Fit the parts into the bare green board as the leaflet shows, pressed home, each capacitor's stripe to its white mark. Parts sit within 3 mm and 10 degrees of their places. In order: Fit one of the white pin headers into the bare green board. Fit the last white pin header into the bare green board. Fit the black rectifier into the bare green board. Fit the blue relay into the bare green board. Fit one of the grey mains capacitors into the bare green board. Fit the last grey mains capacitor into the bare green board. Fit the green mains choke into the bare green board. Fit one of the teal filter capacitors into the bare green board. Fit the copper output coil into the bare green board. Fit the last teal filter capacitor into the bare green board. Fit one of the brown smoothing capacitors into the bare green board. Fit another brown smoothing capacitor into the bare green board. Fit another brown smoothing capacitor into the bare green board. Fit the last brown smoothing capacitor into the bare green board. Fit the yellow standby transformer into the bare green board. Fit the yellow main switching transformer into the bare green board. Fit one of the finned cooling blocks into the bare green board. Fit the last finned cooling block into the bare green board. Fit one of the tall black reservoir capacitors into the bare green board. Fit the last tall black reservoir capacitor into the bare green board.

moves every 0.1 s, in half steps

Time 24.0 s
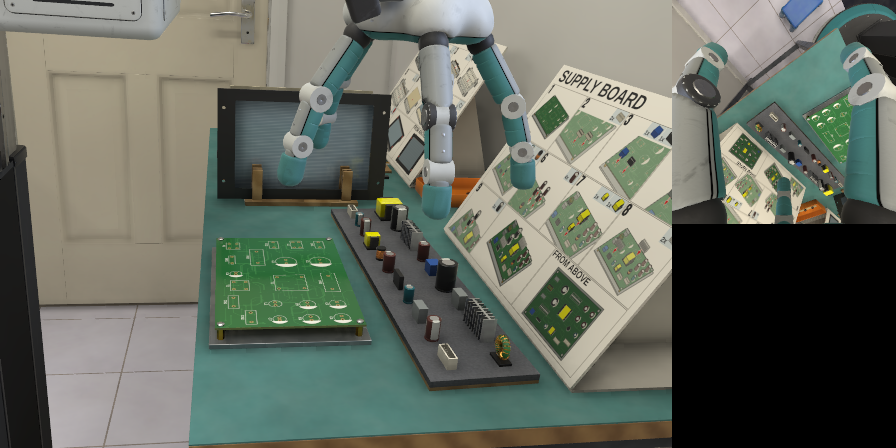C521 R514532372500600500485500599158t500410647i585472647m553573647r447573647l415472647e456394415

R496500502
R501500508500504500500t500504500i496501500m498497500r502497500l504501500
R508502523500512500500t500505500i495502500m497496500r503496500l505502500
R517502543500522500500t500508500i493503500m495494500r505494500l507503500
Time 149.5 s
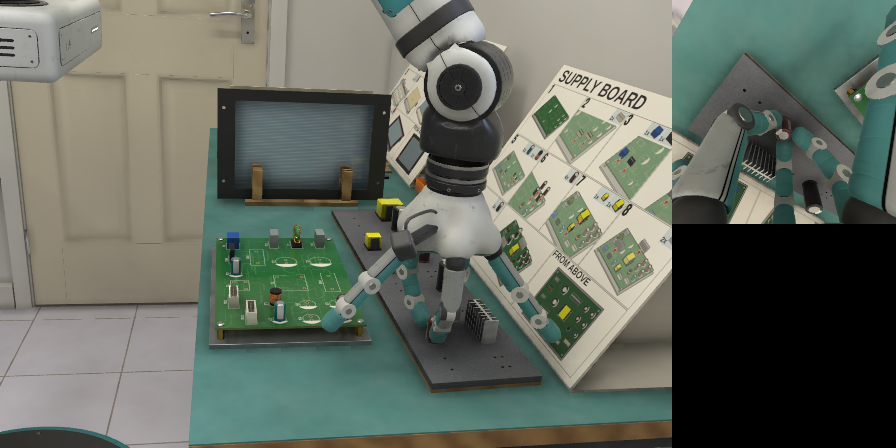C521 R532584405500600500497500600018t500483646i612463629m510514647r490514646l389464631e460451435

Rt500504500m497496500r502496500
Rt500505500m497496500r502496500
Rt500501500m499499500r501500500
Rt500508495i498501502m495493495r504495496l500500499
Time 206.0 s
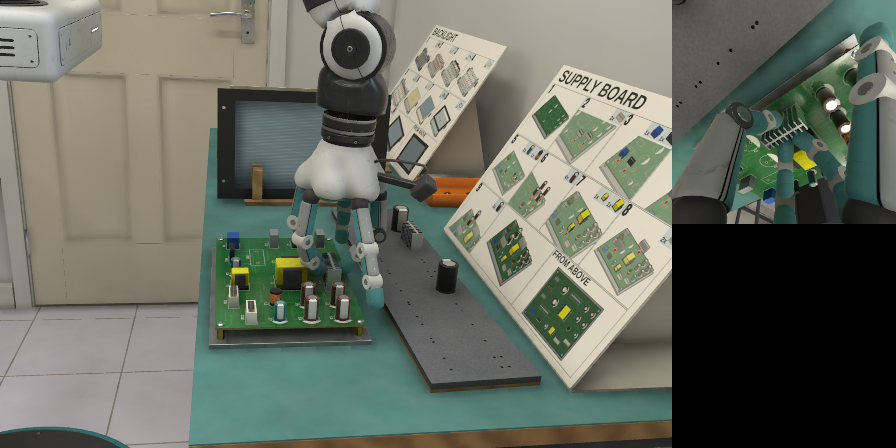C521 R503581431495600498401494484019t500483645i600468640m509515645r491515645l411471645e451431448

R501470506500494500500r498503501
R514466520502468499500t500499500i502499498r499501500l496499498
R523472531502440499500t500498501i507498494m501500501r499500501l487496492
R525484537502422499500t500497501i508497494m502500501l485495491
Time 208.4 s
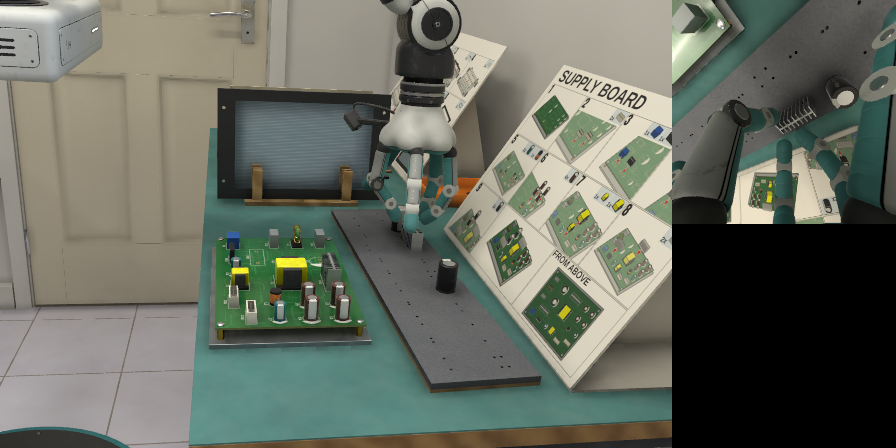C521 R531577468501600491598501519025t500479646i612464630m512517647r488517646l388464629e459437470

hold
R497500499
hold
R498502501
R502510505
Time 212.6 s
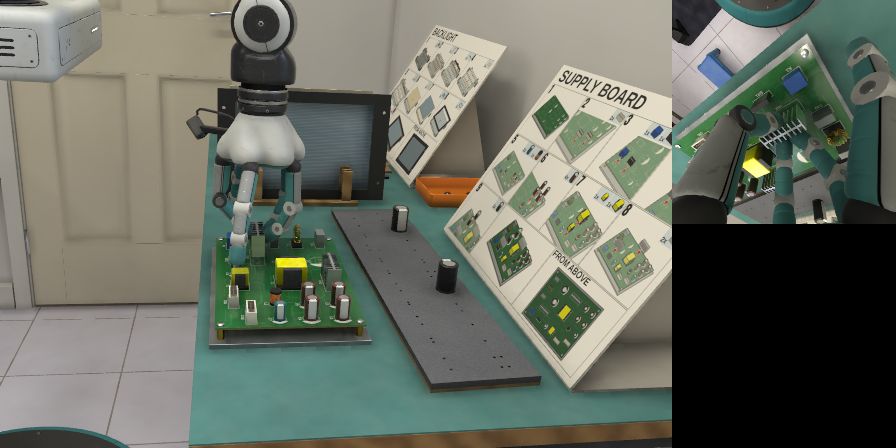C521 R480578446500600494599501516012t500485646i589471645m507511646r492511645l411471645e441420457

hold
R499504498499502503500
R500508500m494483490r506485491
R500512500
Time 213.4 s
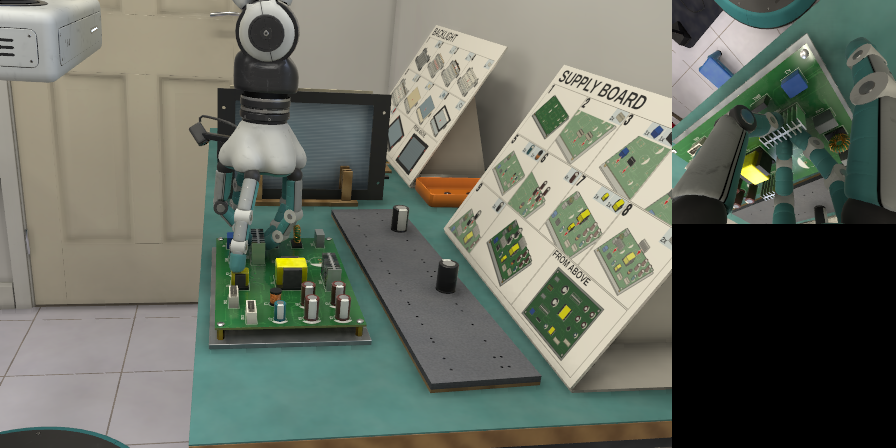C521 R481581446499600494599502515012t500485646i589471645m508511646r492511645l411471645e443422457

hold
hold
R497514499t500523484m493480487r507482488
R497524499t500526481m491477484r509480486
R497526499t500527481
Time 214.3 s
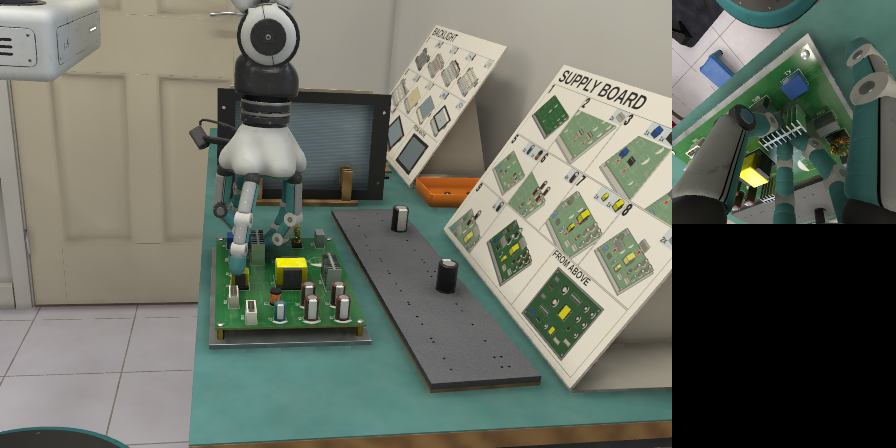C521 R481582446499600493599502515010t500485645i589471645m506511645r493511644l410471645e444423457

R497500499
R497498499
hold
hold
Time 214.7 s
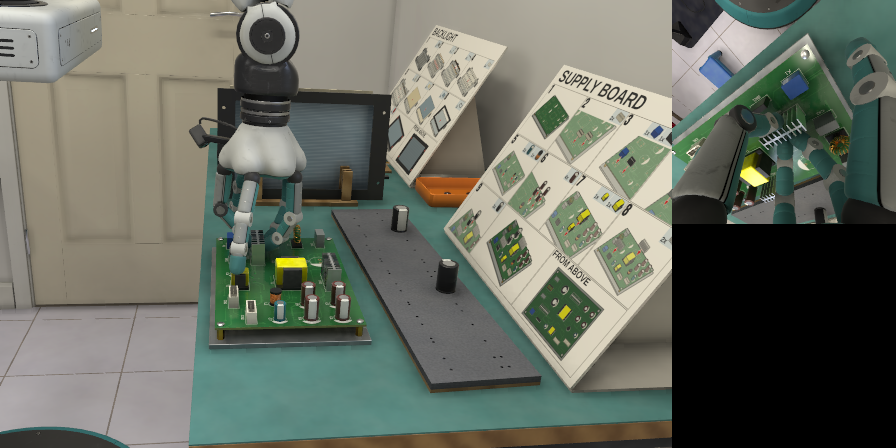C521 R480581446499600494599502515011t500486645i589471645m506511645r493511645l411471645e444422457

hold
R497498499
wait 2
Rt500520487m490484488r509485489
Rt500507496m496494496r503495496
Rt500499500m500501500r500501500
R497498499
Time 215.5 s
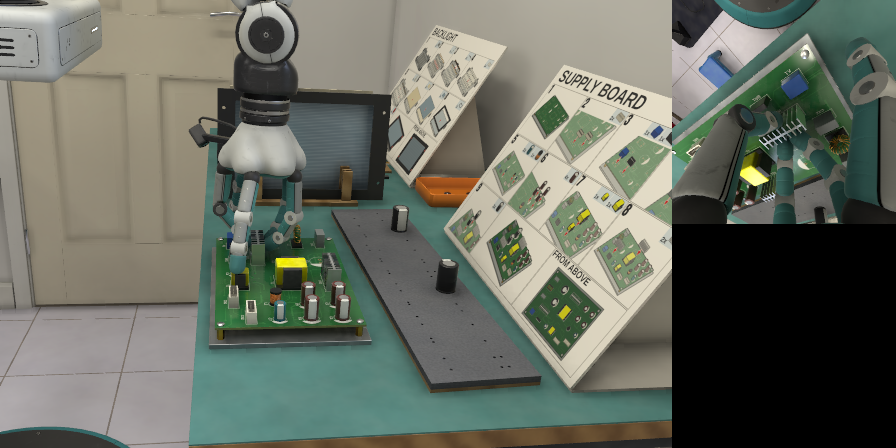C521 R480581446499600494599502515014t500484646i589471645m507512646r493512645l411471645e444422457

Rm501500500r500501500
Rt500500499m500500499
Rt500499499m501501499r499501499
Rt500498499m501501499r498501499
hold
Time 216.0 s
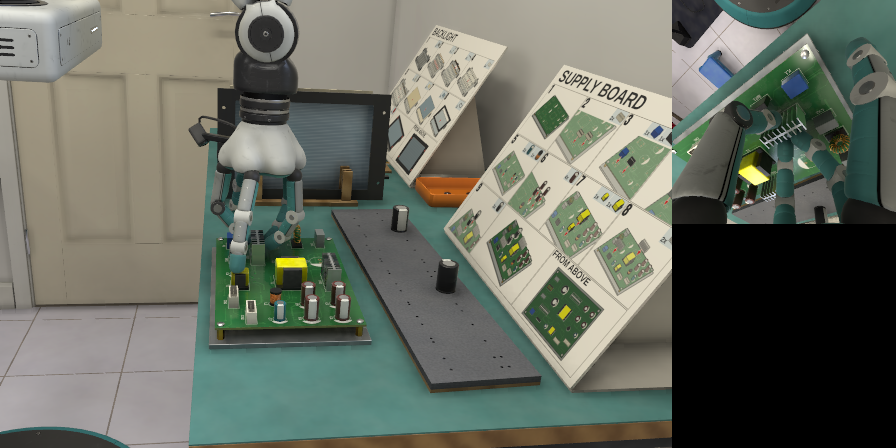C521 R480581446499600494599502515018t500482645i589471645m508514645r491514645l411471645e443422456

Rt500499500r499500500
R499498498t500498501i511496494m504503501r497503501l489496494
R502484499t500496501i515495491m505505501r496504502l484495491
R512470497t500496501i515495490l483494489
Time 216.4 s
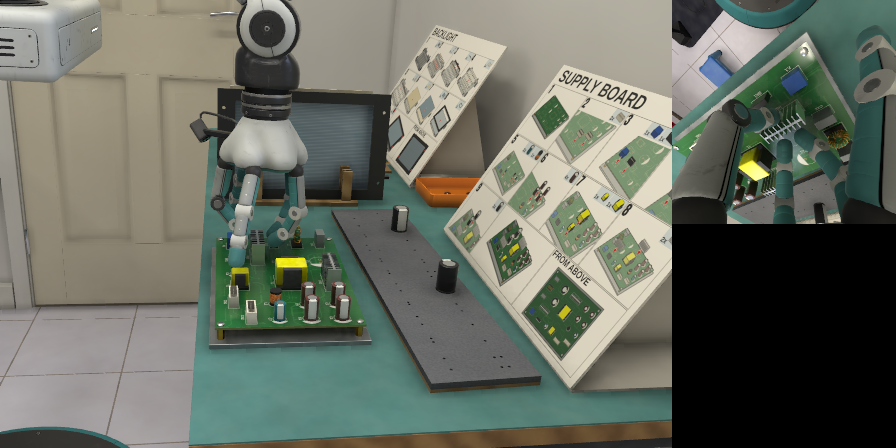C521 R481578446499600494599502515026t500479646i600467639m512517646r488517646l399467639e442421457

R537468490500498500500i513496491r497503501l488496491
R567476483502496499500t500498500i510497492l491497492
R590488477504494500500t500499500i507498494m501500500l494498495
R602498474504492500500
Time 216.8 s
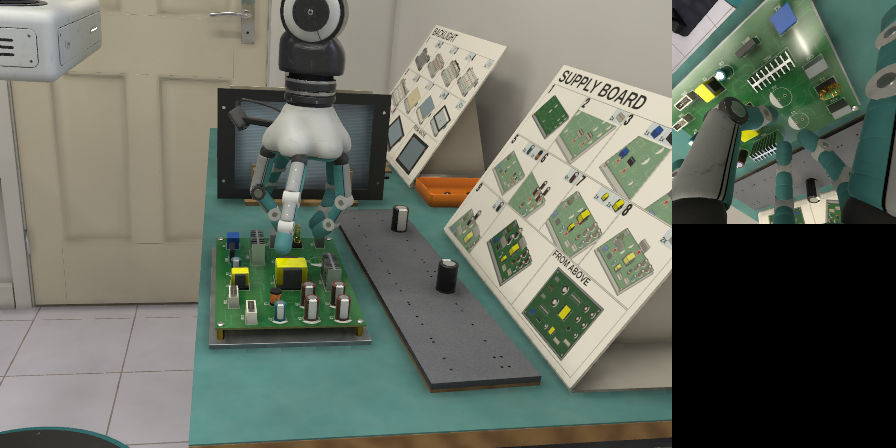C521 R497574442499600496598502518031t500476646i611464631m513519646r486519646l388464630e443422456

R607502474504492498500l498499498
R606502477504492498500i501500499
R605500475504490498500
R603500476504490498500
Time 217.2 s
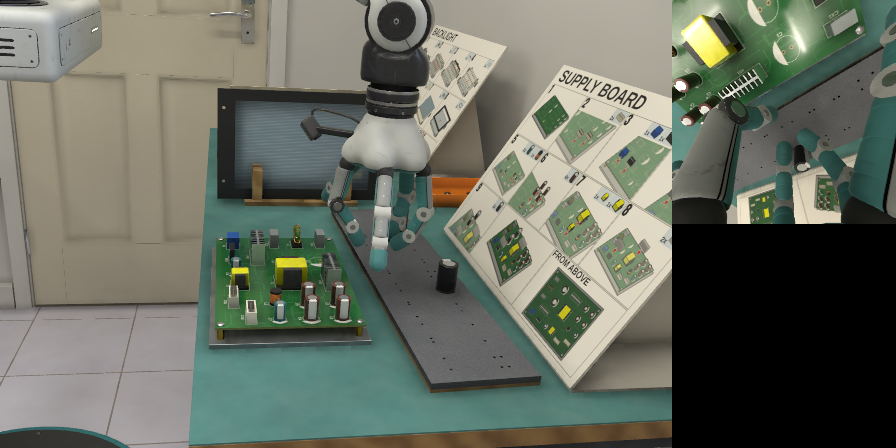C521 R520574437499600498597501525031t500476646i612464629m514519646r486519646l388463629e452431453

R595500477504492498500
R581502481
R559506484501496497500
R537510490
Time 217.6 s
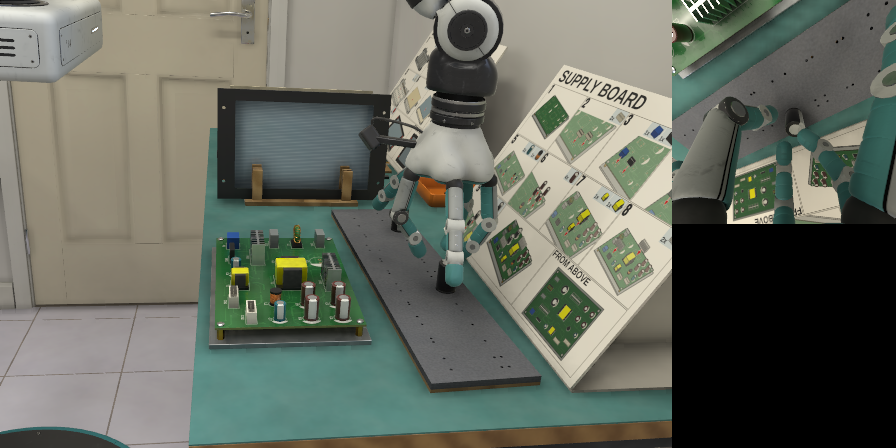C521 R535575434499600500596501528031t500476646i612464629m514519646r486519646l387463629e460441451

R515508495
hold
hold
hold
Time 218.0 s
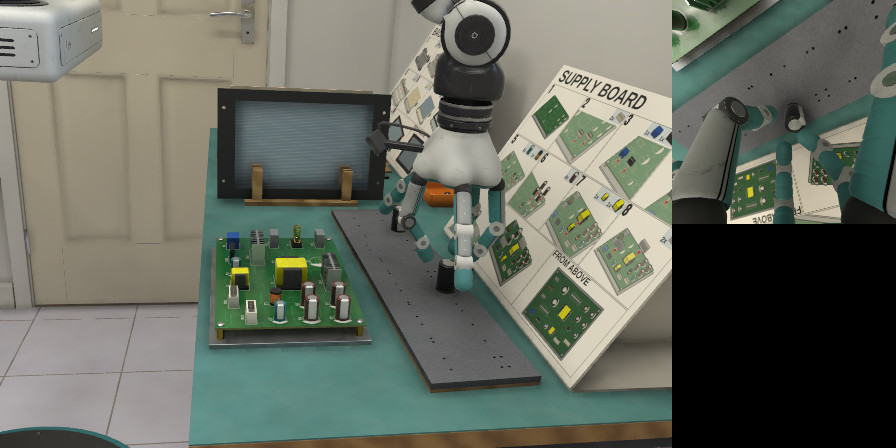C521 R538576433500600500596500529031t500476646i612464629m514519646r486519646l387463629e461443450

R504508509
R510516517
R509526516
R501528508
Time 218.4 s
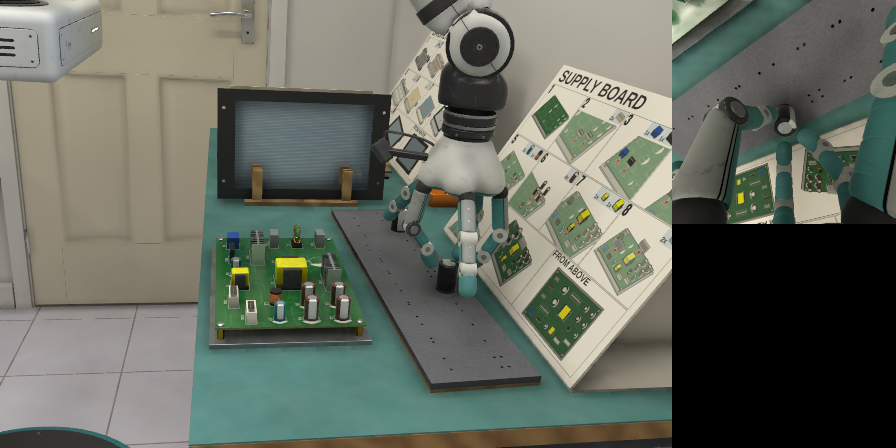C521 R540579436500600500596500529031t500476646i612464629m514519646r486519646l387463629e463446451

R498522501
R497512499t500501500m499499500r501499500
Rt500504500m497497500r503496500
Rt500504500
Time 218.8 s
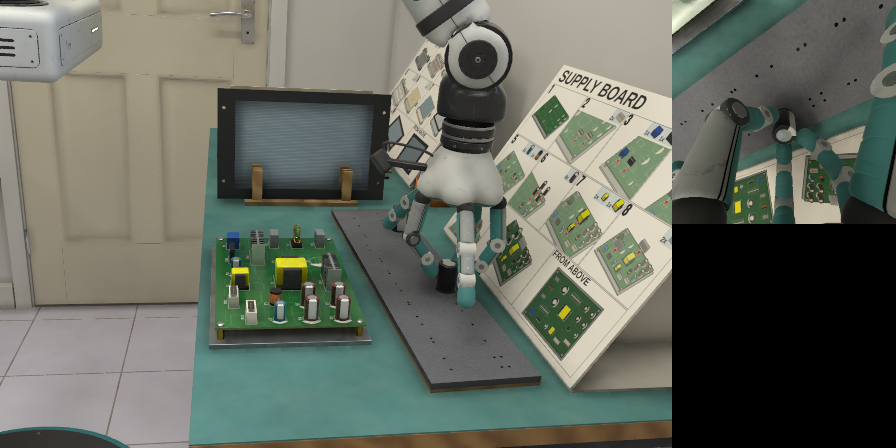C521 R540582436500600500596500529029t500478646i612464629m513518646r487518647l387463629e464448451

Rt500504500m497496500r503496500
Rt500504500m498496500r503496500
Rt500501500m498496500r503496500
Rt500504498i500500501m498497498r502497498l501500501
Rt500512493i497501503m493492494r506491494l504502504
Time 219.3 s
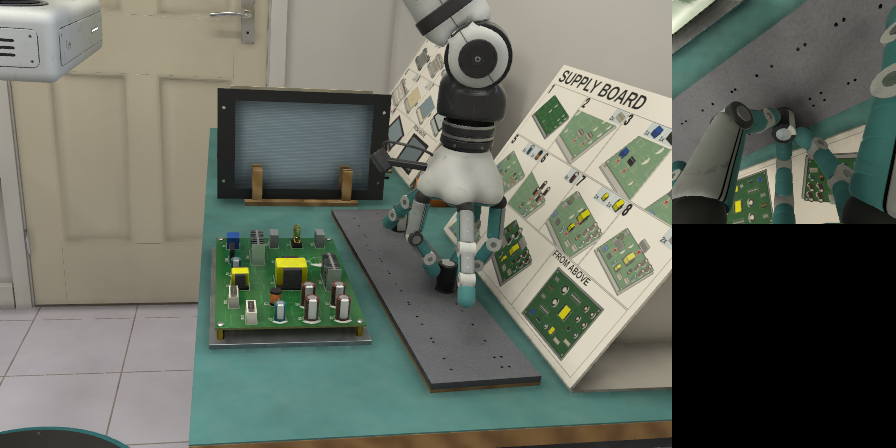C521 R540582436500600500596500529021t500480647i612464629m511514647r490514647l388463629e464448451

Rt500520487i494502505m490487489r510487489l506502505
Rt500521487i494502505m490486489r511486489l506502505
R496498500i494502505m490486490l506502505
R496486500i494502505r511486490l506502505
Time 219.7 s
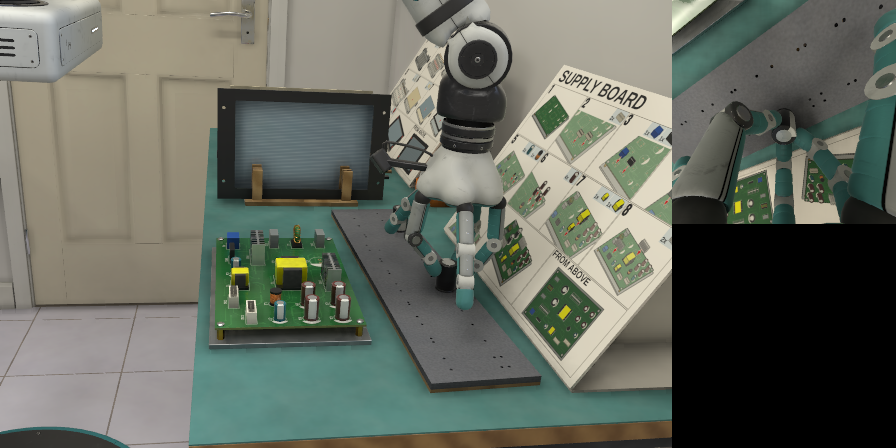C521 R540582436500600500596500529018t500482645i606466634m510514645r490514646l394465635e464448451

R492472501500506500500i494502505l506502504
R478468505500530500500i494502504l506502504
R464472507500556500500i494502504l506502504
R458482510502574499500i493502504l507502504
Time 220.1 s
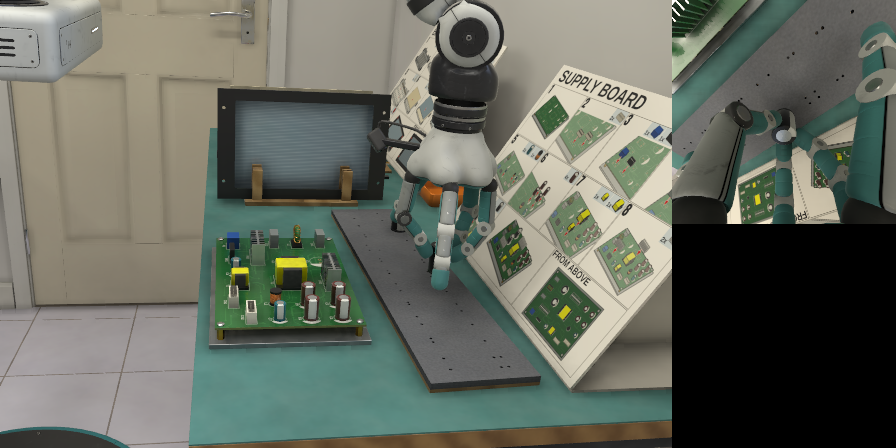C521 R537577437500600500599500514018t500482645i600468639m510514645r490514646l400467639e460441452

R460492509502580499500i493502504l507502504
R462498508500582500500l507502504
R466498507500582500500i495502502l506502503
R464500507501584502500
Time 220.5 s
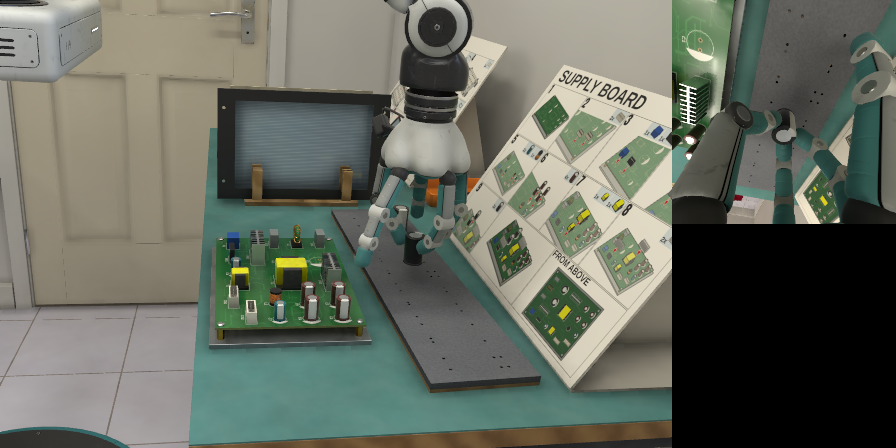C521 R528575439501600500586499450018t500482645i592470644m510514645r490514646l409470644e456436453

R466500507500584500500i497501501
R466502507500582500500
R468500508500582500500
R468500506500584500500
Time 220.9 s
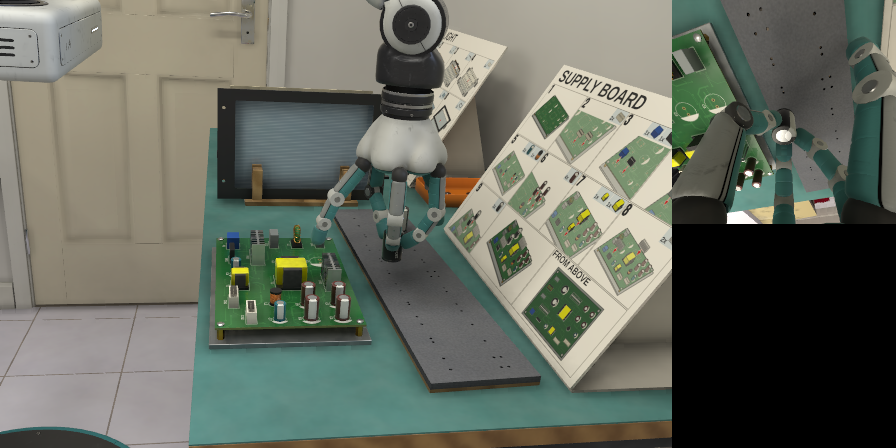C521 R522575440500600500541499409018t500482645i590471644m510514645r490514646l411471645e454433454

R468500506500584500500
R468500506500582500500
R468500508500582500500
R468500508500582500500
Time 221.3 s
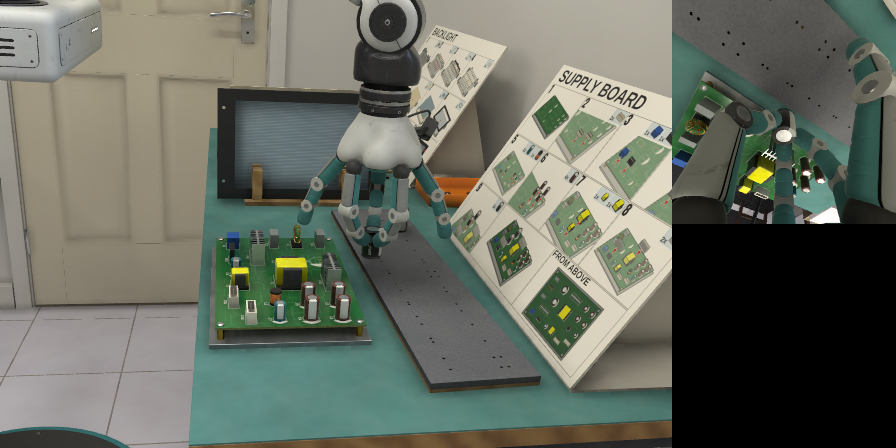C521 R515574442500600499481499402018t500482645i590471645m510514645r490514646l411471645e451430455

R466500507500582500500
R464502507498584501500
R464500507498584501500
R462500508500582500500
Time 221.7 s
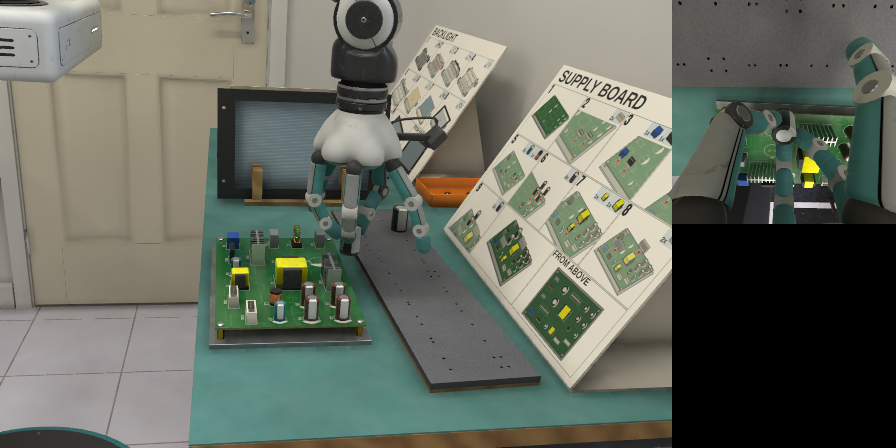C521 R508574444499600499428499431018t500482645i590471645m510514645r490514646l411471645e449427455

R460502509500580500500
R464508507500566500500
R470514507498546501500
R481510502500524500500
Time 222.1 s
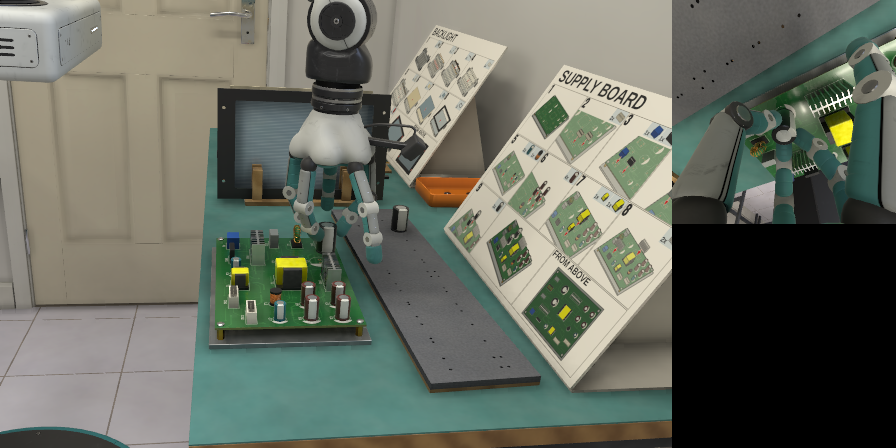C521 R501576445499600499404498472018t500482645i590471645m510514645r490514646l411471645e447425456

R492504501500508500500
R497500499500502500500
hold
R497502499
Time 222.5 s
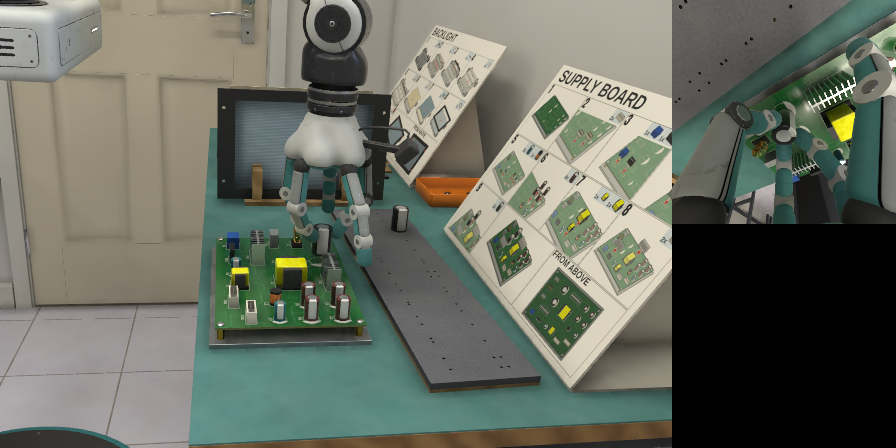C521 R500576446499600499403498476018t500482645i590471645m510514645r490514646l411471645e447425456

R497504499502498499500m491485491
R497508499504496498500
R497510499
R497510499
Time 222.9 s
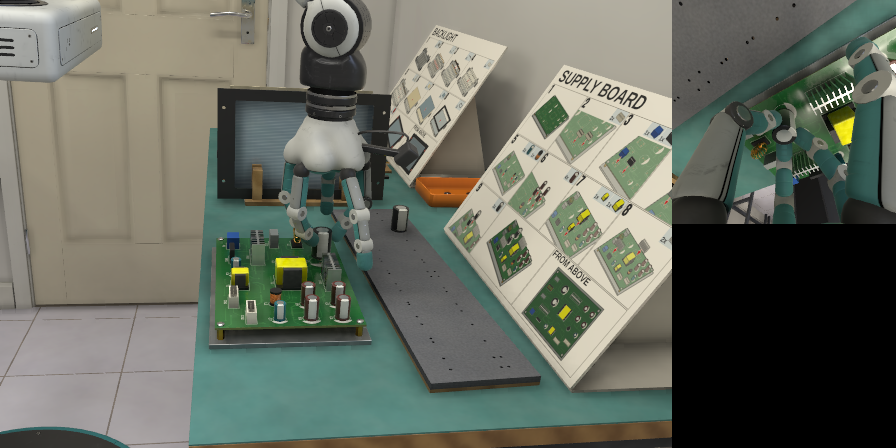C521 R500578446499600500403499474018t500482645i590471645m510514646r490514646l411471645e448426455

R497510499
R497512499
R497510499
hold
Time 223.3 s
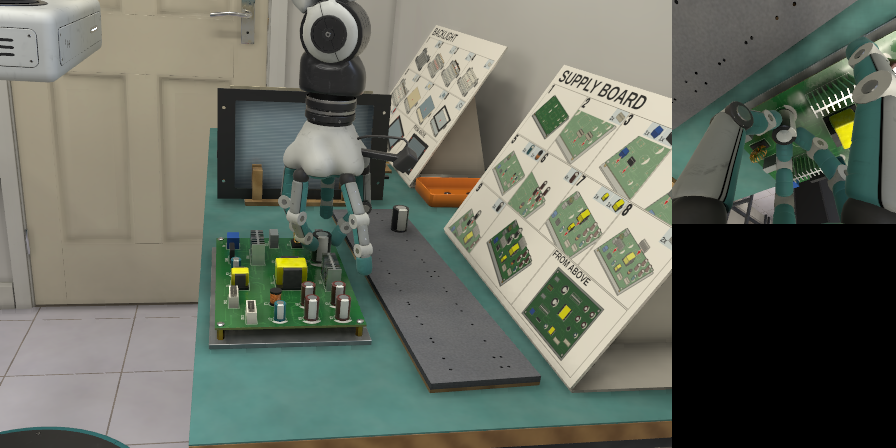C521 R500579446499600500403499474018t500482645i590471645m510514646r490514646l411471645e448427455

hold
R497512499
R497520499
R497520499
R497520499t500519489m489485490r510485490
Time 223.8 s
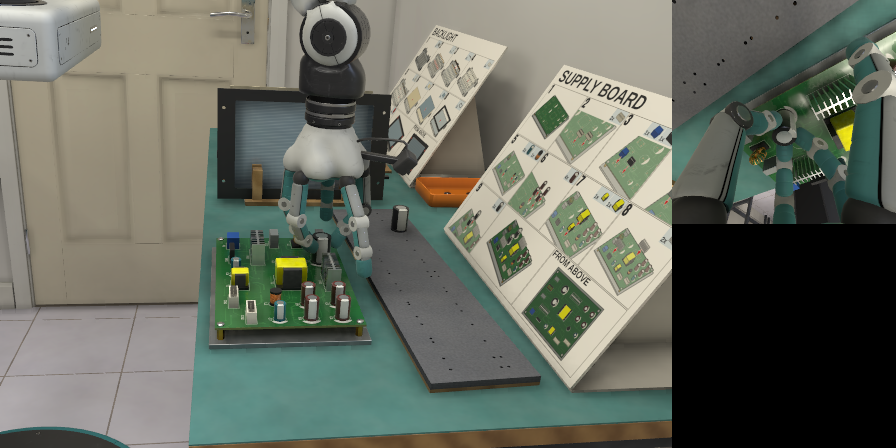C521 R500580446499600500403499474018t500483645i590471645m510514646r490514646l411471645e449427455

R497516499
R497508499
R497504499
R497500499
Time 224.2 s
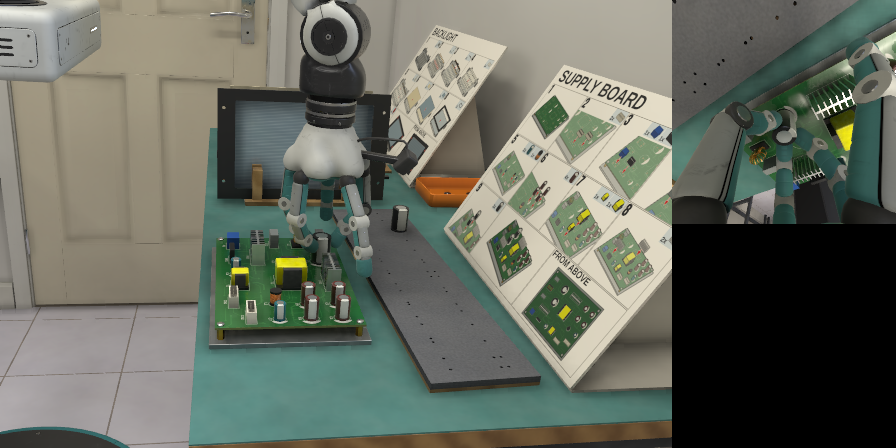C521 R500580446499600500403499474018t500483645i590471645m510514646r490514646l411471645e449427455

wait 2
Rt500515492m492488493r508488493
Rt500505498m497496498r503496498
Rt500499500m500501500r500501500
R497502499
Rt500499499m500500499r500500499
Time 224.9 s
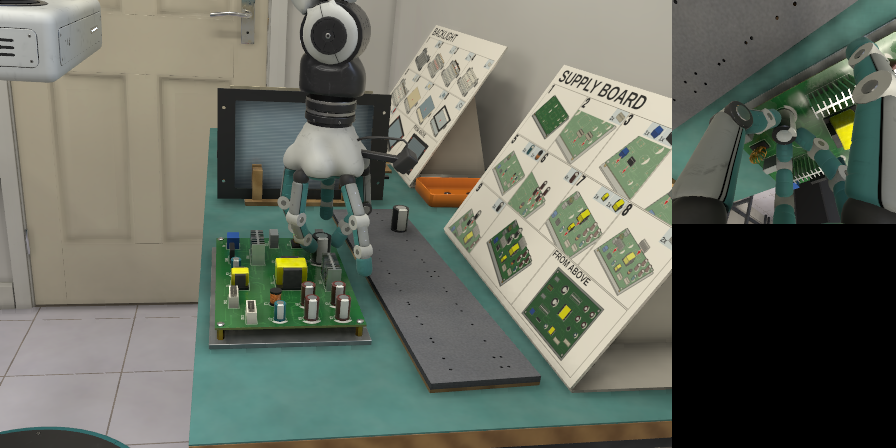C521 R500579446499600500403499474022t500481646i590471645m511516646r489516646l411471645e449427455

Rm500500499r499500499
Rt500499500m501501500r499501500
Rt500499500m501502500
R497498499t500499500
R498484501m500501500
R502470505499498498500t500498500i505498497m501501500r498502500l494498497
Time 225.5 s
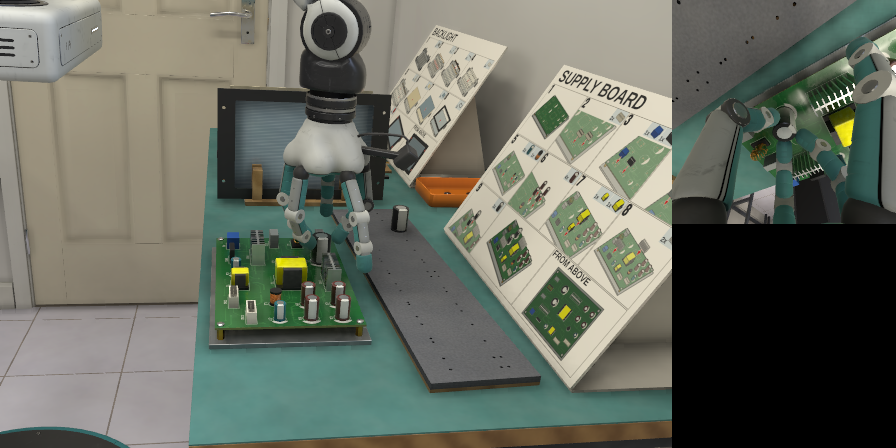C521 R500577446499600500403499474025t500479646i590471645m512517646r488516646l411471645e448426455

R515466524499480498500i513496492m502501500l487496493
R526470543500460500500i516495491r498502500l487496492
R537482558500440500500t500499501i512496492m501501501l487496491
R540494565500428500500t500499501i509497493l488496491
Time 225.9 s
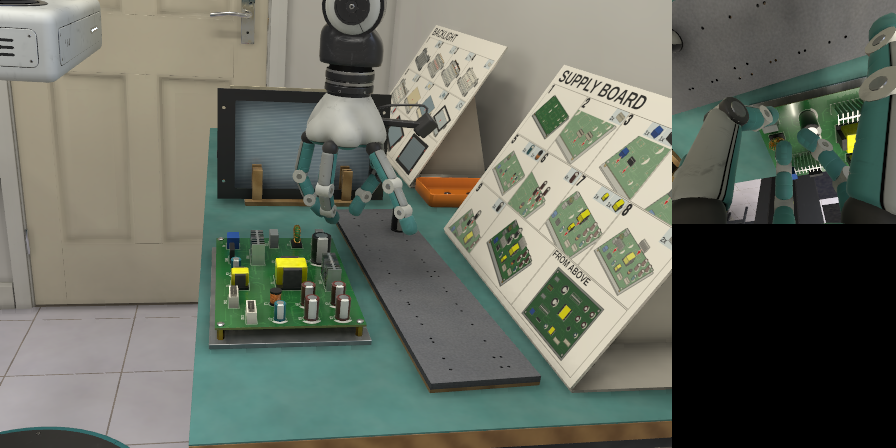C521 R507572456500600499417500444030t500477646i605466636m514519647r486519646l396466636e446424461

R540500565502422499500i507498494
R536500561502420499500l494498495
R534500557502422499500i504499497l497499497
R537500558500422500500i502499498
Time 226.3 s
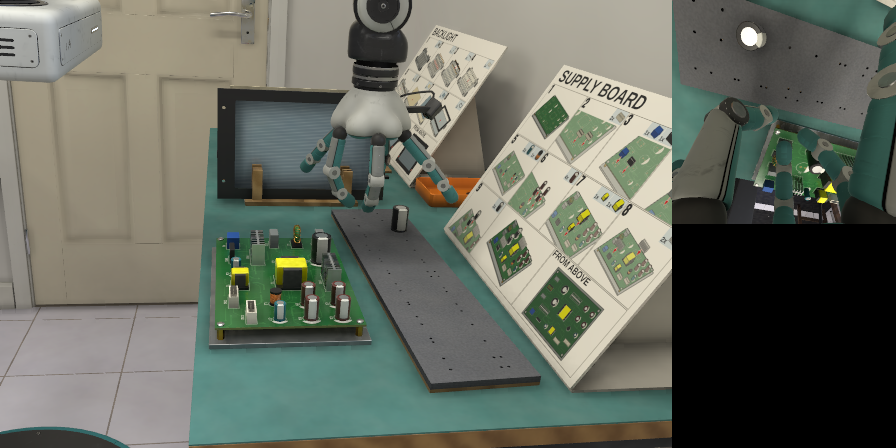C521 R515572469500600500462500407031t500477647i612464630m514519647r486519646l388463630e450427467

R540500559500422500500
R539502562502422499500
R538504560502430499500
R534510555500442500500
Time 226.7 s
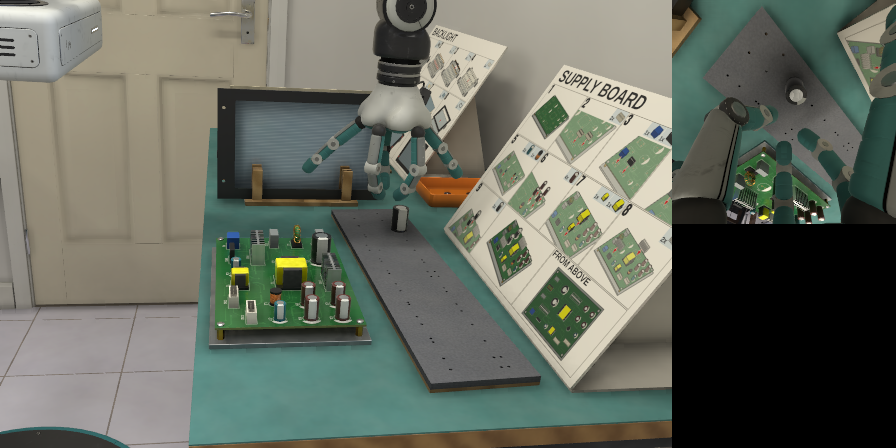C521 R524572482500600500516500401031t500477647i612463629m514519647r486519646l387463629e454431474

R524516539500462500500
R512522521502482499500
R503516507502494499500
hold
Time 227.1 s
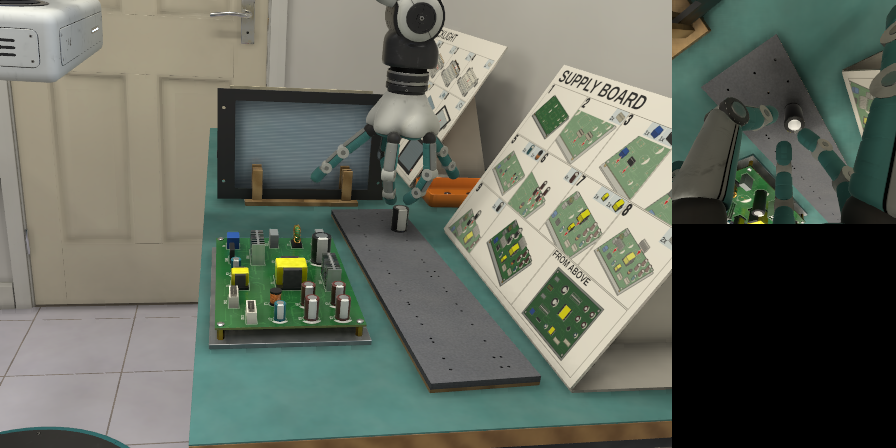C521 R527576487500600500529500404031t500477647i613463629m514519647r486519646l387463629e457435477

hold
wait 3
R498500496
hold
R498500496
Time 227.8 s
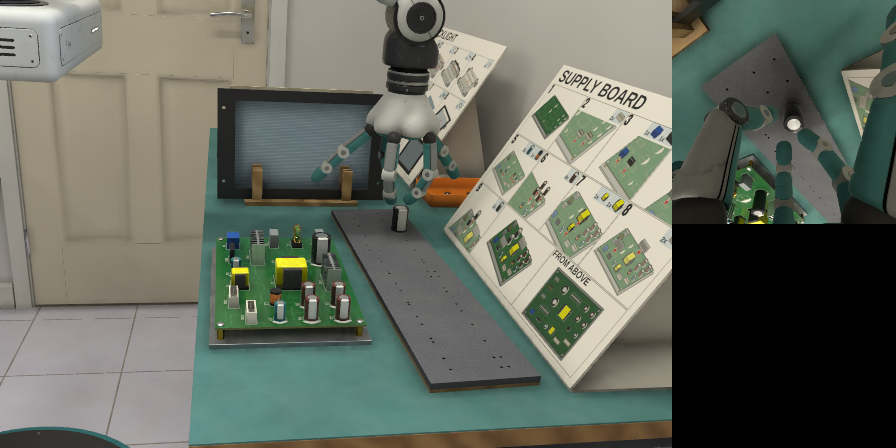C521 R527575486500600500529500404031t500477647i613463629m514519647r486519646l387463629e457435477

hold
hold
R506508493
R514518487
R510526489
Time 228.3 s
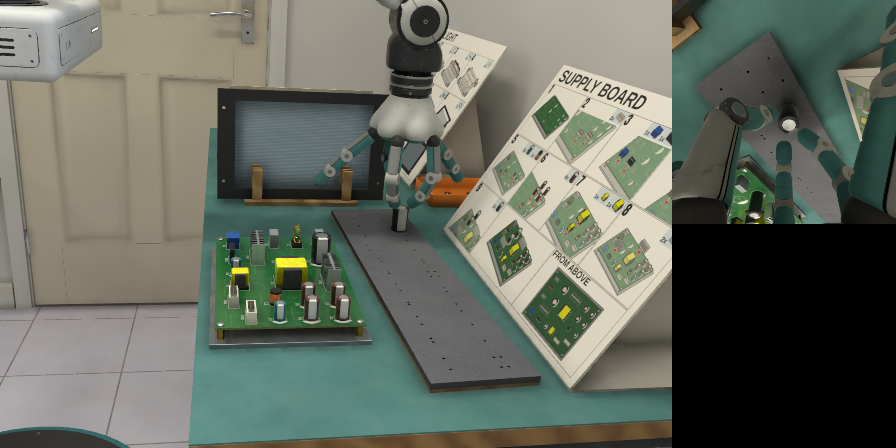C521 R529577485500600500528500404031t500477647i613463629m514519647r486519646l387463629e458437476

R504528494
R497522497
R497512497
R497506499
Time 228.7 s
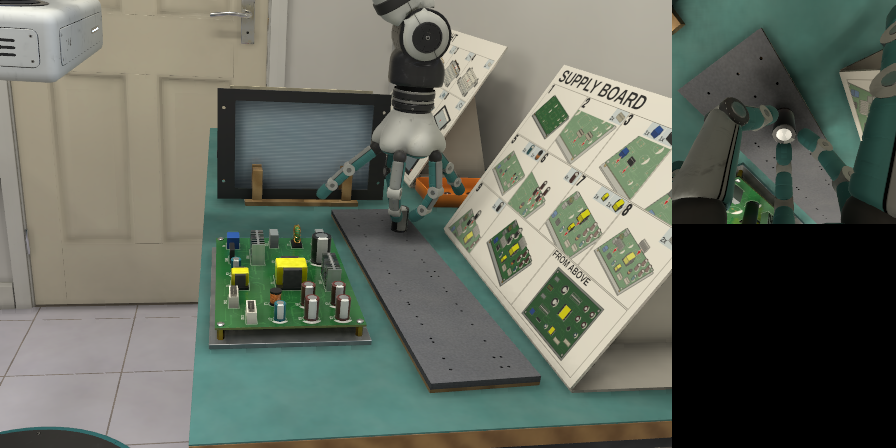C521 R530582485500600500528500404031t500477647i613463629m514519647r486519646l387463629e461440476

hold
hold
Rt500502500m498498499r501499500
Rt500505500m497495499r502497500
Rt500505500m497495500
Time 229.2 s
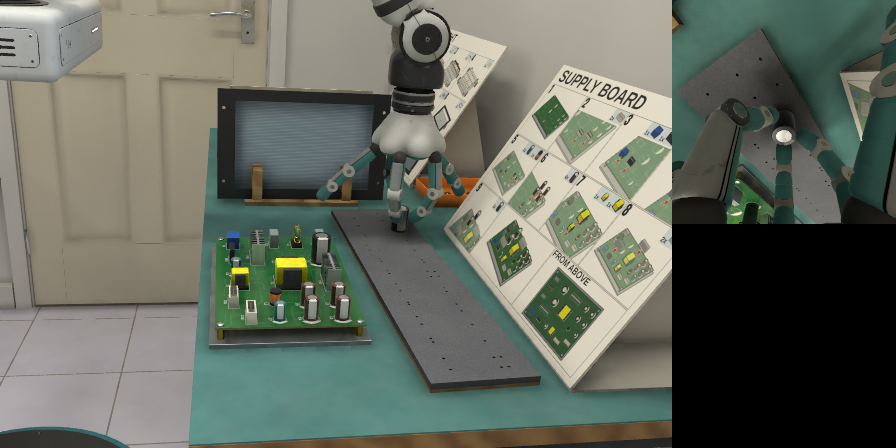C521 R530582485500600500528500404027t500478647i613463629m512517646r487518646l387463629e461440476

Rt500505500m497496500r503497500
Rm499498500r503496500
Rt500500499m500500499
Rt500508496i498501502m495493496r503495497l502501502
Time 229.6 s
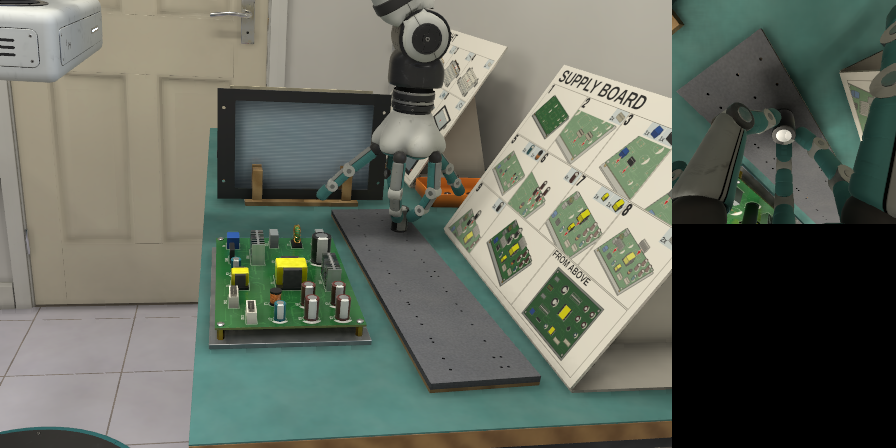C521 R530582485500600500528500404022t500480647i613463629m511515647r489515647l387463629e461440476

Rt500516491i495502504m491488492r507490493l505502505
R497498497t500517491i494502505r507490493l506502505
R497484497i494502505l506502505
R496466495t500515492i494502505l506502505
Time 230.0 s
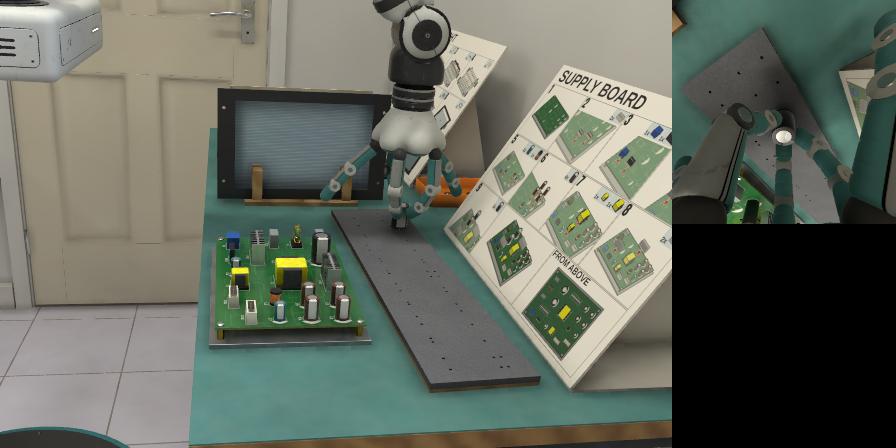C521 R529580485500600500528500404019t500483646i606466634m510514646r489515646l394465635e460439476

R487450486i494502505l506502505
R472442473i494502504m493488493r508490493l506502504
R452450452500502500500i494502504l506502504
R435464435i493502504l506502504
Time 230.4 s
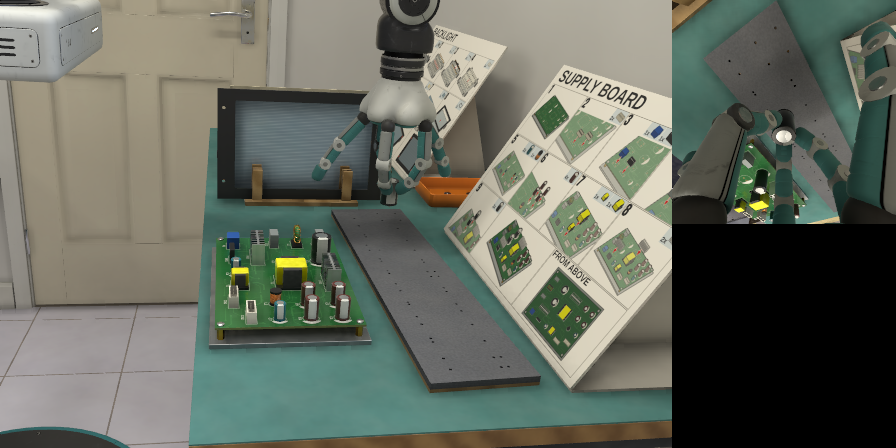C521 R522569477500600500528500404019t500483646i599468640m510514646r489515646l401468640e453430473

R426480424500502500500i493502504l507502504
R423492423499504498500i493502504
R423500423i494502503
R423502423498502501500i495502503l503501502
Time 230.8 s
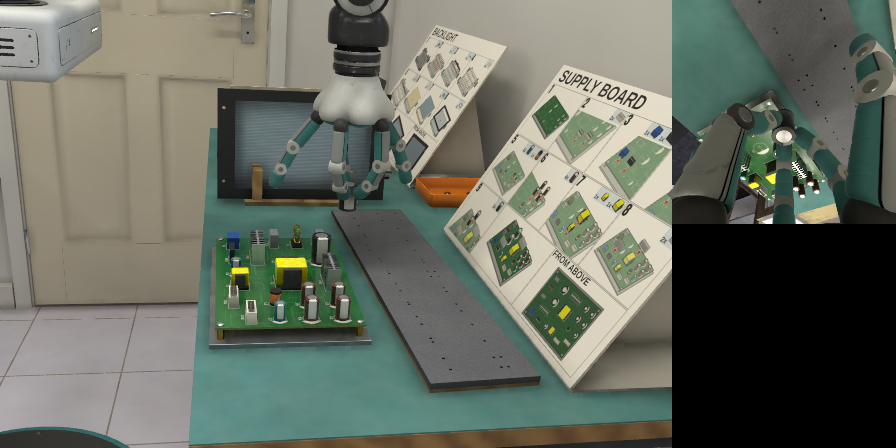C521 R506567461501600500526499403019t500483646i592470644m510514646r489515646l407470643e444421465

R423506423498502501500l503501502
R424510424498504501500t500516491m492488493l503501501
R435524435t500518489m491486491r509488491l501500500
R449536451t500516491m492488493r508489493
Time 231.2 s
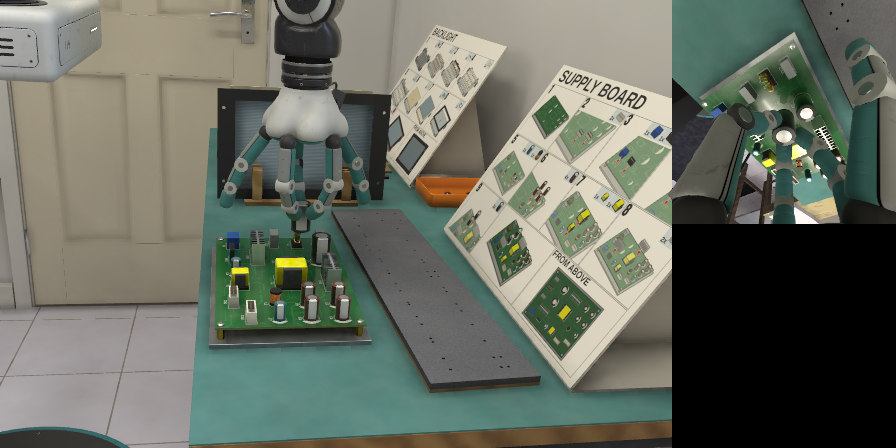C521 R492571446501600499524499403019t500483646i589471645m510514646r490515646l410470645e439418458

R470540472t500514492r507490493l501501500
R485534487
R494522496
hold
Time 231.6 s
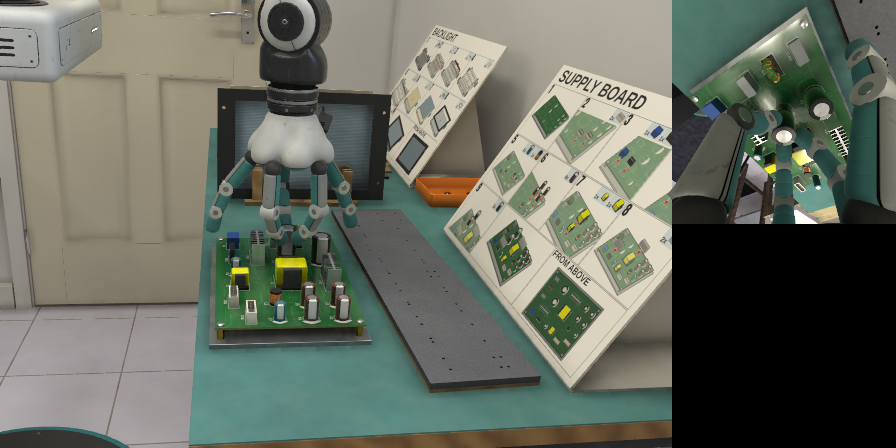C521 R490577444501600499524499403019t500483646i589471645m510514646r489515646l411471645e442421454

hold
hold
hold
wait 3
R496504502505498498500
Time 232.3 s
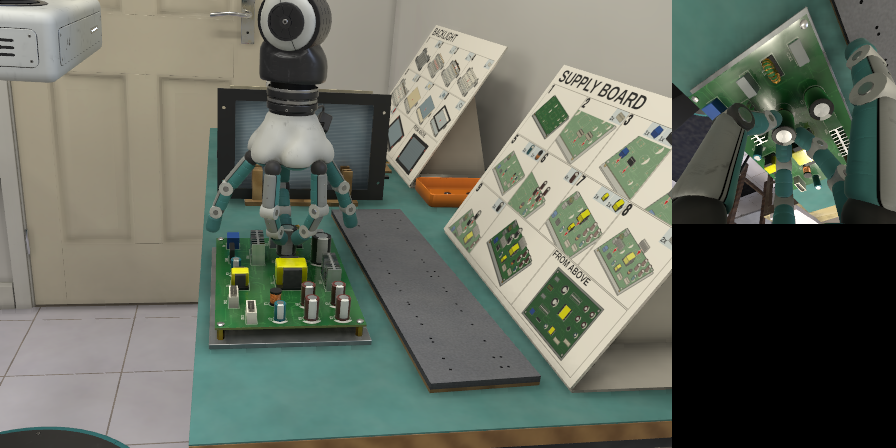C521 R490576444501600499524499403019t500483646i589471645m510514646r489515646l411471645e442421455

R498508501509496496500
R497510499507498497500
R499510498
R497512499
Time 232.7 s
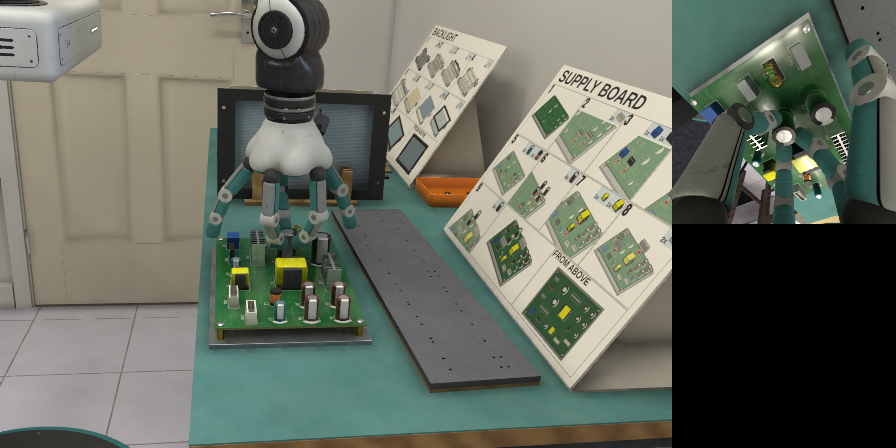C521 R490578444502600503526502403019t500483646i589471645m510514646r489514646l411472645e443422453

R497512499
Rt500517490m492487492r509490493
R497510499t500519489m491486491r509489492
Rt500521487m490484489r510487491
